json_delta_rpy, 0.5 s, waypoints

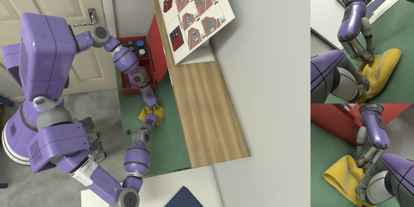R 473 -155 18, 27 7 -96, 70 67 24, 0, tips 15 44 124, 21 53 126, 4 51 124, -12 49 122. L 515 -74 19, 18 -20 -96, -3 98 -21, 0, tips 14 -48 121, 22 -50 125, 4 -48 125, -13 -47 122. Base. Camera 259 -389 1113, 24 28 -93, 89 -43 11

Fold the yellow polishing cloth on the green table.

{"right": {"position": {"x": 1.4, "y": 0.0, "z": -2.5}, "thumb": {"thumb_x": 0.9, "thumb_y": 3.1, "thumb_z": -0.2}, "index": {"index_x": -0.7, "index_y": -4.1, "index_z": -0.7}, "middle": {"middle_x": -0.2, "middle_y": 0.6, "middle_z": 0.3}, "ring": {"ring_x": 0.1, "ring_y": -0.2, "ring_z": -0.2}}, "left": {"position": {"x": 0.1, "y": 0.1, "z": -2.3}, "thumb": {"thumb_x": 6.4, "thumb_y": -29.5, "thumb_z": -18.8}, "index": {"index_x": -3.7, "index_y": 22.2, "index_z": -11.8}, "middle": {"middle_x": 0.3, "middle_y": 10.5, "middle_z": -6.4}, "ring": {"ring_x": 0.0, "ring_y": 0.1, "ring_z": 0.0}}, "base": {"forward": 0.0, "left": -0.2, "turn_left": 0.0}}
